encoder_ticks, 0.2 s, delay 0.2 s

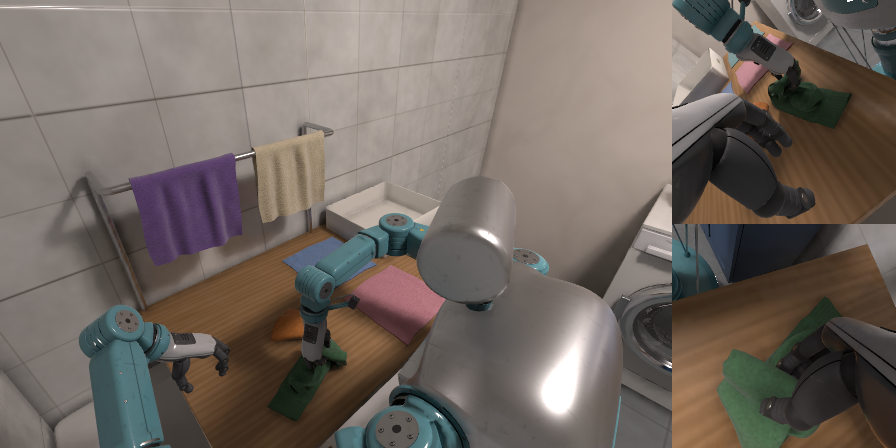R joints 103 0 -91 89 91 -81 -17, 427 60 50, 14 -47 -87, -25 84 -49, 18, tips 16 29 124, 21 61 127, 4 63 126. L joints 84 53 -46 80 110 -105 -69, 517 318 143, 0 1 -100, 18 98 1, 50, tips 15 -14 124, 21 -79 126, 4 -79 125. Torso joints 185. Base. Camera 30 456 762, 57 -64 -51, -75 -66 -1
3224,2046,1010,3065,3087,1124,1853,18,16,29,124,21,61,127,4,63,126,2999,2655,1528,2958,3296,853,1262,50,15,-14,124,21,-79,126,4,-79,125,185,0,0,2048

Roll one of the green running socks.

3184,2110,1048,3114,3081,1193,1853,36,15,22,124,21,73,126,4,72,125,2999,2655,1528,2958,3296,853,1263,50,15,-14,124,21,-80,125,4,-79,125,185,0,0,2048
